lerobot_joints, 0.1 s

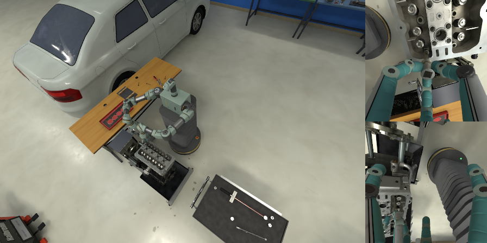R joints 77 45 -65 103 144 -136 -57, 468 -237 1025, -13 8 -99, -96 24 14, 142, tips 0 -82 147, 71 41 147, -71 41 147. L joints 93 -1 -97 83 113 -100 -44, 521 -90 991, 20 1 -98, 92 35 19, 16, tips 0 18 145, 13 -7 144, -14 -6 145. Torso joints 412. Base. Camera 743 726 2515, -36 -34 -87, -57 82 -9
{"right_j1.pos": 76.8, "right_j2.pos": 44.9, "right_j3.pos": -65.4, "right_j4.pos": 102.6, "right_j5.pos": 143.9, "right_j6.pos": -136.1, "right_j7.pos": -57.1, "right_grip.pos": 100, "right_thumb_x.pos": 0.0, "right_thumb_y.pos": -82.0, "right_thumb_z.pos": 146.7, "right_index_x.pos": 71.0, "right_index_y.pos": 40.7, "right_index_z.pos": 146.9, "right_middle_x.pos": -71.3, "right_middle_y.pos": 41.2, "right_middle_z.pos": 146.8, "left_j1.pos": 93.2, "left_j2.pos": -0.8, "left_j3.pos": -96.6, "left_j4.pos": 82.7, "left_j5.pos": 112.5, "left_j6.pos": -99.6, "left_j7.pos": -44.4, "left_grip.pos": 11, "left_thumb_x.pos": 0.0, "left_thumb_y.pos": 18.3, "left_thumb_z.pos": 145.5, "left_index_x.pos": 13.0, "left_index_y.pos": -7.0, "left_index_z.pos": 144.3, "left_middle_x.pos": -13.8, "left_middle_y.pos": -6.1, "left_middle_z.pos": 145.3, "t1.pos": 411.8, "forward.pos": 0.0, "left.pos": 0.0, "turn_left.pos": 0.0}

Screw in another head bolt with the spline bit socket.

{"right_j1.pos": 76.8, "right_j2.pos": 44.9, "right_j3.pos": -65.4, "right_j4.pos": 102.6, "right_j5.pos": 143.9, "right_j6.pos": -136.1, "right_j7.pos": -57.1, "right_grip.pos": 100, "right_thumb_x.pos": 0.0, "right_thumb_y.pos": -82.0, "right_thumb_z.pos": 146.7, "right_index_x.pos": 70.5, "right_index_y.pos": 40.6, "right_index_z.pos": 146.9, "right_middle_x.pos": -70.8, "right_middle_y.pos": 40.9, "right_middle_z.pos": 146.8, "left_j1.pos": 92.7, "left_j2.pos": 0.3, "left_j3.pos": -95.9, "left_j4.pos": 84.0, "left_j5.pos": 111.3, "left_j6.pos": -98.5, "left_j7.pos": -44.5, "left_grip.pos": 1, "left_thumb_x.pos": 0.0, "left_thumb_y.pos": -7.8, "left_thumb_z.pos": 129.4, "left_index_x.pos": -9.0, "left_index_y.pos": 10.9, "left_index_z.pos": 126.3, "left_middle_x.pos": 8.1, "left_middle_y.pos": 13.1, "left_middle_z.pos": 127.3, "t1.pos": 411.8, "forward.pos": 0.0, "left.pos": -0.1, "turn_left.pos": 0.0}
